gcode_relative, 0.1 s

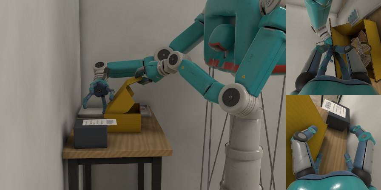R 575 -118 105, 9 86 -50, 90 -29 -33, 99, tips 0 -56 123, 56 0 123, 0 56 123, -55 0 123. L 409 -123 203, 59 -73 -35, -76 -36 -55, 1, tips 0 8 121, 8 0 123, 0 -7 122, -9 0 123. Base. Camera 605 1237 368, -15 -97 -17, -99 15 1

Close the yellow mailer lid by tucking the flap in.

T1 G91 G1 X-0.7 Y0.1 Z0.2 A0.0 B0.1 C-0.3 S99.7
T2 G91 G1 X0.7 Y-0.1 Z-5.2 A1.1 B-3.9 C0.2 S0.0
